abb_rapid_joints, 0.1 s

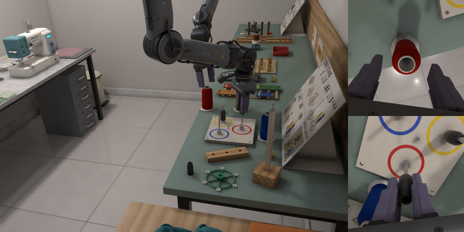R joints -3 2 -53 79 5 -76 13, 255 40 115, 0 0 -100, -56 83 0, 20. L joints 23 57 -119 113 17 -51 -114, 75 238 136, 13 -6 -99, -44 -90 0, 66. Torso joints 776. Base. Camera 347 -1099 688, -28 84 -47, 96 28 -7
T_ROB_R: MoveAbsJ [-2.6,1.5,-52.7,79.1,5.2,-76.3,13.4], vmax, fine, tool0;
T_ROB_R: g_MoveTo 20.1;
T_ROB_L: MoveAbsJ [22.9,56.6,-119.4,113.1,16.7,-51.0,-113.9], vmax, fine, tool0;
T_ROB_L: g_MoveTo 66.3;
Set_torso [776.5];
Set_base [0.0,0.0,0.0];

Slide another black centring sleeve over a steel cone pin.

T_ROB_R: MoveAbsJ [-2.0,-0.2,-52.0,72.9,5.7,-71.7,12.3], vmax, fine, tool0;
T_ROB_R: g_MoveTo 13.3;
Set_base [-0.1,-0.1,0.0];
